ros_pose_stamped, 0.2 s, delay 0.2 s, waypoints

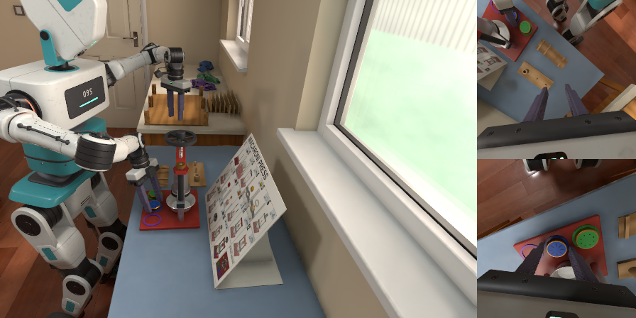R 375 -25 35, 26 -5 -96, 18 98 0, 64. L 340 310 267, 0 0 -100, -92 39 0, 44. Base. Camera 798 -891 786, -11 86 -49, 98 18 9
right_pose: {position: {x: 0.3747, y: -0.0251, z: 0.0346}, orientation: {x: 0.091, y: 0.987, z: -0.011, w: 0.134}}
right_gripper: {position: 0.0639}
left_pose: {position: {x: 0.3402, y: 0.3100, z: 0.2673}, orientation: {x: 0.551, y: -0.835, z: 0.000, w: 0.000}}
left_gripper: {position: 0.0444}
base: {forward: 0.0000, left: 0.0000, turn_left: 0.000}

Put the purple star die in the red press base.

right_pose: {position: {x: 0.3747, y: -0.0251, z: 0.0496}, orientation: {x: 0.093, y: 0.987, z: -0.012, w: 0.133}}
left_pose: {position: {x: 0.3483, y: 0.3217, z: 0.2573}, orientation: {x: 0.547, y: -0.837, z: -0.001, w: -0.001}}
base: {forward: 0.0002, left: 0.0001, turn_left: 0.000}
